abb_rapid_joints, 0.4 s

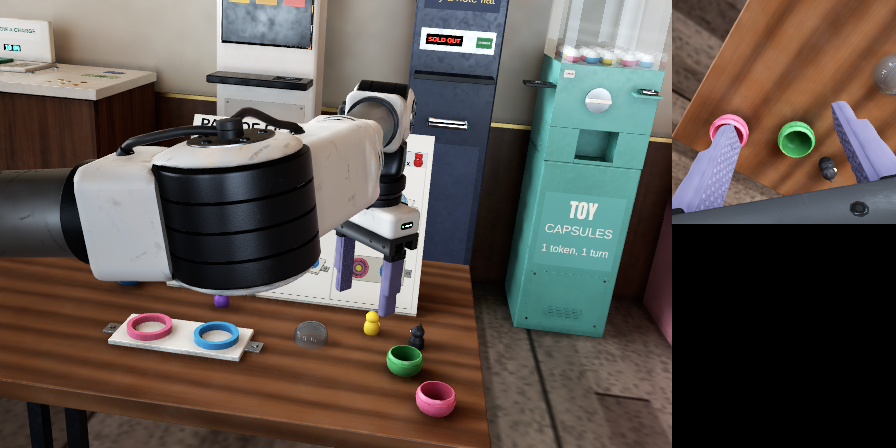R joints 85 99 -89 98 -81 89 -142, 667 -300 143, 0 1 -100, 42 91 1, 68. Torso joints 628. Base. Camera -12 -558 497, 86 38 -35, 43 -90 6
MoveAbsJ [84.6,98.9,-89.2,97.9,-80.7,89.5,-142.1], vmax, fine, tool0;
g_MoveTo 67.9;
Set_torso [627.6];
Set_base [0.0,0.0,0.0];

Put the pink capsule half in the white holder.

MoveAbsJ [83.1,94.6,-94.3,84.9,-84.9,86.1,-142.9], vmax, fine, tool0;
Set_base [0.1,-0.3,0.0];
